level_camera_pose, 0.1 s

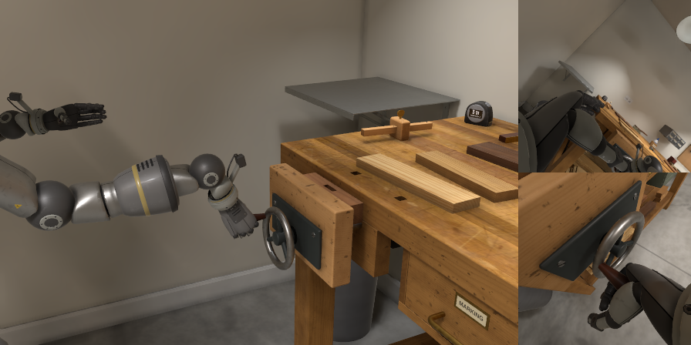R -33 554 1130, 4 67 74, 62 56 -54, 0, tips 13 11 105, 18 19 77, 4 23 71, -7 20 70, -15 23 70. L -430 332 1303, 79 -4 -61, -60 13 -79, 81, tips 13 10 103, 18 -89 104, 3 -89 105, -11 -90 102, -24 -88 86. Camera 1335, 0 35 94, 100 1 0
R492639532504567574562556446000t500500500i500500500m500500500r500500500l500500500 L393583576579496439440513421081t500500500i500500500m500500500r500500500l500500500

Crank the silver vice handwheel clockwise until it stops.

R492637532505567574563556446000i500498498m500502495r500501494l502500495 L392583576
